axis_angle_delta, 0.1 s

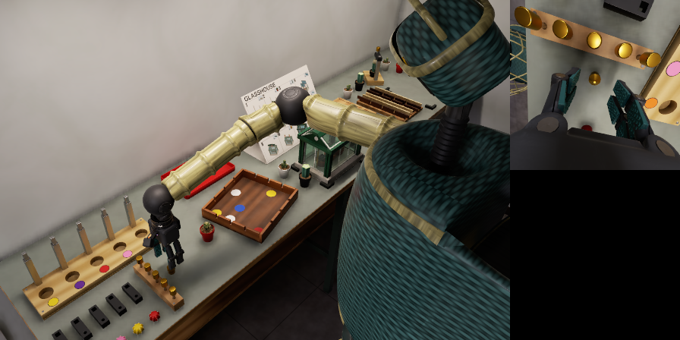R 638 314 79, 0 0 -100, 99 12 0, 59. Base. Camera -239 676 1134, 61 -49 -62, -63 -78 0

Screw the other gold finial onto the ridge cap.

position: -0.1 0.1 -2.0; gripper: 4.4
